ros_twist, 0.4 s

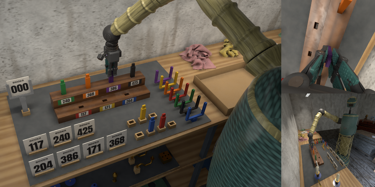R 866 -386 172, 0 -1 -100, 85 -52 1, 13. Base. Camera 152 632 1121, 35 -67 -66, -85 -52 8

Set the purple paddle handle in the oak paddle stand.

twist: {linear: {x: 0.001, y: 0.000, z: -0.002}, angular: {x: 0.00, y: 0.00, z: 0.00}}
gripper: {position: 0.000}
cmd_vel: {linear: {x: 0.000, y: 0.000}, angular: {z: 0.000}}
